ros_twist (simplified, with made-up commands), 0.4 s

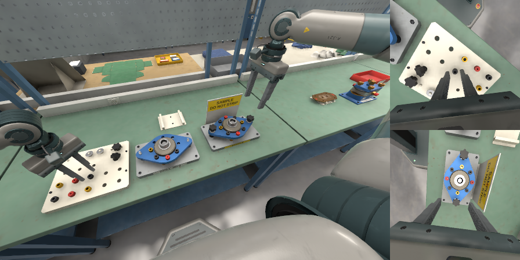R 500 -429 194, 0 0 -100, 100 0 0, 84. L 472 306 39, 0 0 -100, -70 71 0, 32. Base. Camera 129 -26 527, 63 -22 -74, -33 -95 0

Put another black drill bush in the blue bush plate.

right_twist: {linear: {x: 0.000, y: 0.000, z: 0.000}, angular: {x: 0.00, y: 0.00, z: 0.00}}
right_gripper: {position: 0.084}
left_twist: {linear: {x: -0.001, y: 0.000, z: -0.043}, angular: {x: 0.00, y: 0.00, z: 0.00}}
left_gripper: {position: 0.032}
cmd_vel: {linear: {x: 0.000, y: 0.000}, angular: {z: 0.000}}
